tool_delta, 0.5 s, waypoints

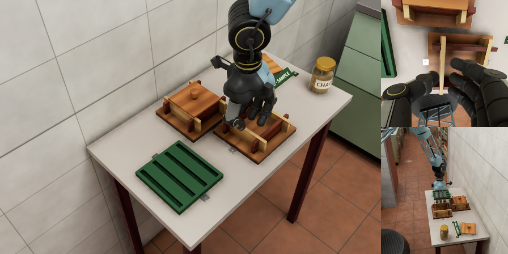R 124 674 664, 7 99 7, 71 -10 69, 17, tips 0 -22 175, 30 19 178, 0 19 178, -30 18 178. Camera 766, -2 73 69, 100 3 0

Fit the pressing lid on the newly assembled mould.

R500500497500500500509t500491504i500517504m500511503r500514503
